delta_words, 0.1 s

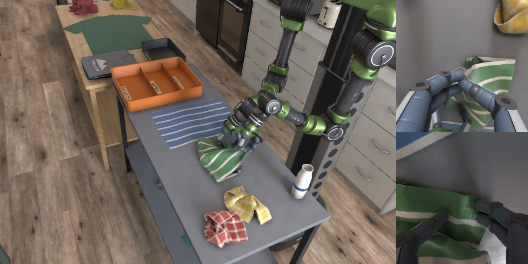R 207 1067 1138, 1 100 0, 99 -1 13, 41, tips 0 -29 144, 12 29 146, -12 29 146. L 261 957 1001, 0 100 0, -87 0 -49, 0, tips 0 3 141, 12 -5 144, -12 -6 144. Base. Camera 1083, 4 65 76, 100 -5 0

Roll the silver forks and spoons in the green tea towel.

R down 1 tipaway 0 close 36t500521493i500483496m500483496 L right 0t500482489i500517491m500519490 B500500500
